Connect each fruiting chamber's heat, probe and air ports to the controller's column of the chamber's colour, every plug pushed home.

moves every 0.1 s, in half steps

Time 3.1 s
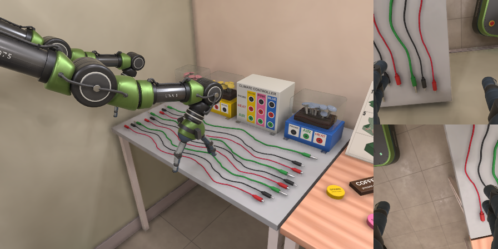C530 R494638430500600500584500554126t500425646i512574647m488574647e439552398 L418640543500600500416500445127t500575645i512426647m488426647e370553500

R495496497t500501500i500499500m500499500 L495496497t500499500i500501500m500501500
R495502495502498498500t500509500i500491500m500491500 L489506496502500498500t500491500i500509500m500509500
R496510491503496495500t500512500i500488500m500488500 L479522496504500497500t500488500i500512500m500512500
R497520486505494493500t500511500i500489500m500489500 L460546492509498494500t500489500i500511500m500511500
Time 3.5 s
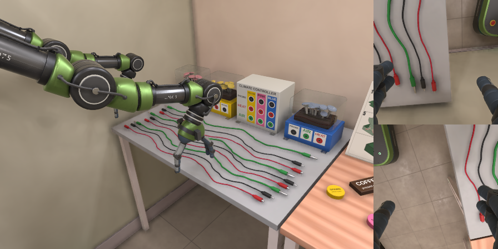C530 R494639429501600501583499555112t500435646i512564647m488564647e438553397 L417642543501600501416501445113t500566646i512436647m488436647e369555499

R499526486508492488500t500510499i500490499m500490499 L441566489513498491500t500489500i500511500m500511500
R496536478509488484500t500511500i500489500m500489500 L418576479516498489500t500489500i500511500m500511500
R489544467511484482500t500511500i500489500m500489500 L402576470516498489500t500489500i500511500m500511500
R474546452509480482500t500512500i500488500m500488500 L388568459516496491500t500489500i500511500m500511500
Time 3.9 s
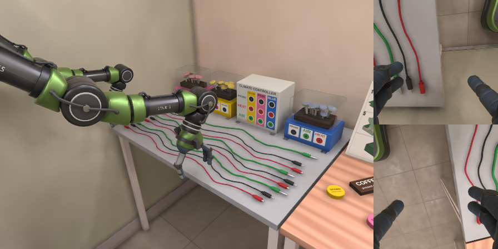C530 R494645426509599506579489561087t500447646i512551647m488551647e432561393 L405654540506599509417510445088t500553646i512448647m488448647e356570490

R462544440509476482500t500511500i500489500m500489500 L380556448515496491500t500489500i500511500m500511500
R448538433507476484500t500511500i500489500m500489500 L376542439515496493500t500489500i500511500m500511500
R439532428505476485500t500511500i500488500m500488500 L375528433515496493500t500489500i500512500m500512500
R433522428502476487500t500512500i500488500m500488500 L376514429515496495500t500489500i500512500m500512500
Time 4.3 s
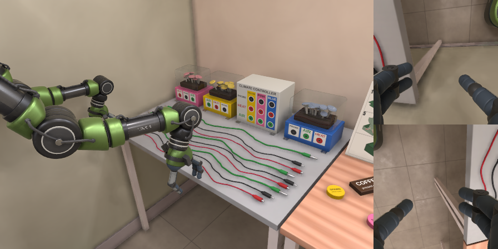C530 R487651416516598511569480570060t500461646i512538647m488538647e417575383 L385661531510598517419518444062t500540646i512462647m488462647e336583474

R428512426502478487500t500512500i500488500m500488500 L377500426513496495500t500488500i500512500m500512500
R427504429500478488500t500512500i500488500m500488500 L379488424513496495500t500488500i500512500m500512500
R427496431500480488500t500513500i500488500m500488500 L381476424513496495500t500487500i500513500m500513500
R428490435498482490500t500502499i500498499m500498499 L386464421513496495500t500496499i500502499m500502499
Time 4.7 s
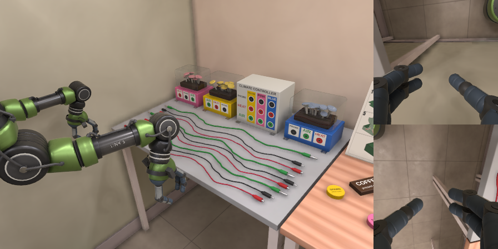C530 R476652405521597514559476577032t500475646i512524647m488524647e399584373 L366659520513596525421525444033t500525646i512476647m488476647e317588456

R433486440498484490500t500513496i500490497m500490497 L391454424511496496500t500487496i500510497m500510497
R441484448498486492500t500505500i500495500m500495500 L404452429511496496500t500495500i500505500m500505500
R451484459499488494500t500512497i500491498m500491498 L421454440510496498500t500488496i500510498m500510498
R466486472499492496500t500523489i500481493m500481493 L445466458t500477489i500519493m500519493
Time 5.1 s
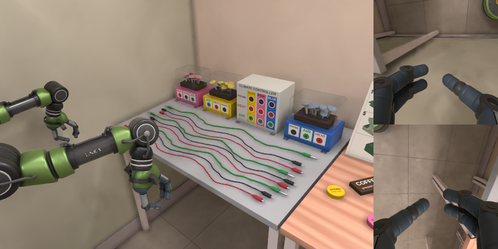C530 R466650397524596515551474582015t500485643i512517645m488517645e386588366 L351652509514594531423530444015t500515643i512483645m488483645e302587439

R480492483t500504499i500497499m500497499 L469478476t500496499i500503499m500503499
Rt500491504i500505503m500505503 L486490491t500490496i500509497m500509497
Rt500485507 Lt500515508i500490505m500490505
hold
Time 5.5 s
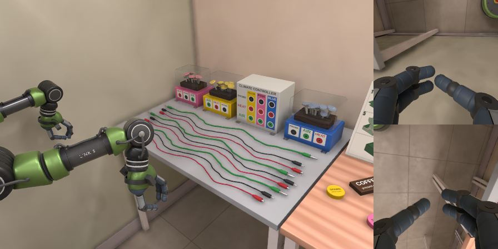C530 R465649396525596515550474583018t500482645i512517646m488517646e383588364 L349650507514594531423530444006t500511643i512488644m488488644e299585434

Lt500513505
hold
hold
R498498498
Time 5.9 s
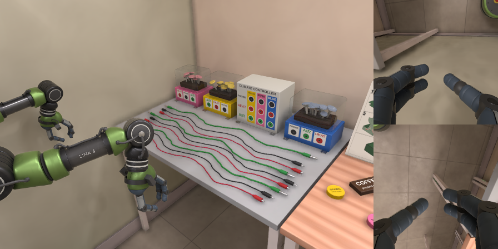C530 R465649396525596515550474583020t500481645i512518647m488518647e383588364 L349650507514594531423530444021t500520646i512482647m488482647e298585434

R496498499 L498500498
hold
hold
R498498498
L498498498
L498498498
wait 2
B503500500
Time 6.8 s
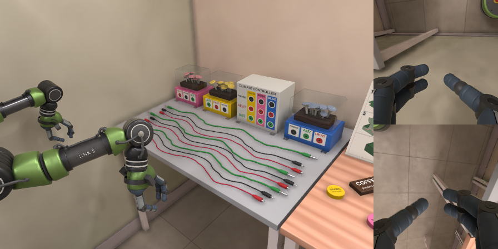C530 R465649396524596515550474583020t500481645i512518647m488518647e382588364 L349650507514594531423530444021t500520646i512482647m488482647e298585434

B509499500
B516499499
B522498499
L505502503500500500500 B527498499
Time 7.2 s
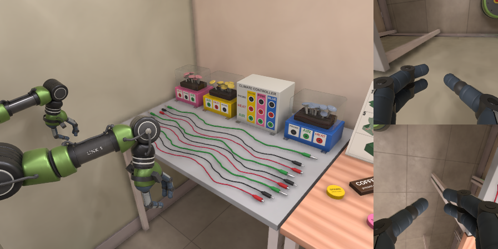C530 R471649399525596515550474582020t500481645i512518647m488518647e387588367 L355650510514594531423530444021t500520646i512482647m488482647e304585437

B533498499
B538497499
R500500500 L500500500 B543497498
B547496498
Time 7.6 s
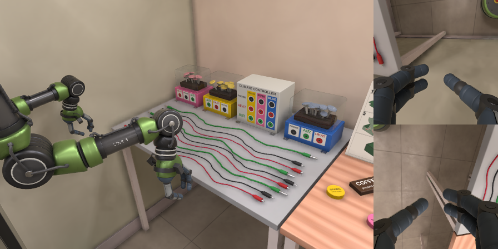C530 R486649406525596515551474582020t500481645i512518647m488518647e401588374 L371650519514594531423530444021t500520646i512482647m488482647e318585445

B551496498
B554496498
B557496498
B560496498
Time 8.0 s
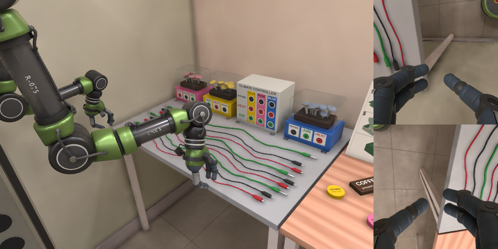C530 R507649417525596515551474582020t500481645i512518647m488518647e422588385 L393650530514594531422530445021t500520646i512482647m488482647e339585456

B562495498
B563495498
B563495498
B563496498
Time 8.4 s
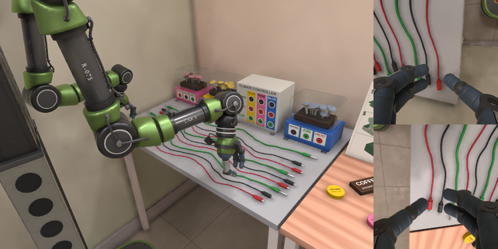C530 R532649429525596515552474582020t500481645i512518647m488518647e446588397 L418650542514594531422530445021t500520646i512482647m488482647e363585469

B562496497
B561495497
B560495498
B558496498
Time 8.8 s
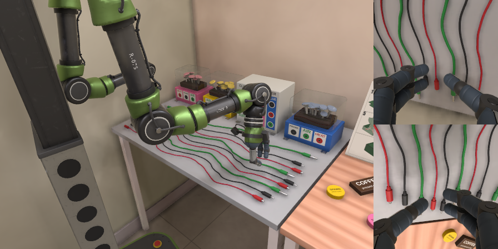C530 R555649440525596514552474581020t500481645i512518647m488518647e469588409 L442650555515594531422530446021t500520646i512482647m488482647e387585481

B555496498
B551496498
B547496499
B542497499
